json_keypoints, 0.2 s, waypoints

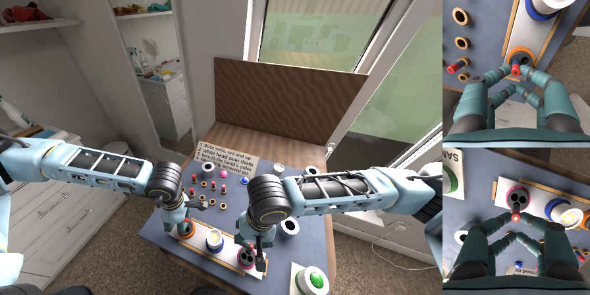R 284 -55 111, 0 0 -100, -3 100 0, 9, tips 18 -13 130, 19 12 130, -19 6 128, -19 -6 128. L 315 166 86, 1 4 -100, -100 -6 -2, 9, tips 18 12 130, 19 -13 130, -19 -6 128, -19 5 128. Base. Camera 135 11 595, 72 9 -69, 13 -99 0
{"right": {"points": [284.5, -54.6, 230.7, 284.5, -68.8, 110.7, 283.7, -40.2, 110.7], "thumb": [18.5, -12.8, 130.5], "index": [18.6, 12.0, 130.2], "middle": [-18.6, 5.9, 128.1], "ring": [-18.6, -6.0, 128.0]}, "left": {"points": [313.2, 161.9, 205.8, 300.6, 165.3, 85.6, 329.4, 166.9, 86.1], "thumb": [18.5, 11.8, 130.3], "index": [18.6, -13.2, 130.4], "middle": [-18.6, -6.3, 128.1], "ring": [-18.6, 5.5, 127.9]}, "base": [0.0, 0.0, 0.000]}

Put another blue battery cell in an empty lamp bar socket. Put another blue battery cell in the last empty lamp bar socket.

{"right": {"points": [284.5, -54.5, 230.8, 284.3, -64.5, 110.8, 283.8, -44.5, 110.8], "thumb": [18.5, -4.2, 127.2], "index": [18.6, -2.0, 124.1], "middle": [-18.6, -1.1, 124.5], "ring": [-18.6, 1.4, 124.6]}, "left": {"points": [313.3, 161.3, 190.3, 305.1, 164.9, 70.2, 325.1, 166.0, 70.5], "thumb": [18.5, 3.1, 126.2], "index": [18.6, 1.6, 123.9], "middle": [-18.6, 0.5, 124.6], "ring": [-18.6, -1.8, 123.8]}, "base": [-0.2, 0.1, 0.000]}
